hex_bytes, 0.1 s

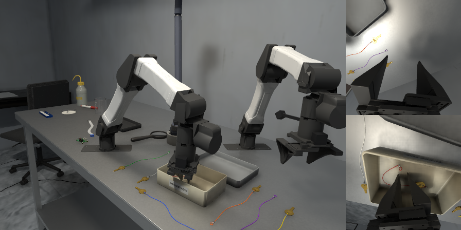R 52 389 664, -5 100 4, 95 6 -30, 20. L 370 304 636, 2 100 -1, 100 -2 4, 75. Camera 407, 1 27 96, 100 -3 0

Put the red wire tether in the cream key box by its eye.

7FD8047FC800800800B63800800800800800800000
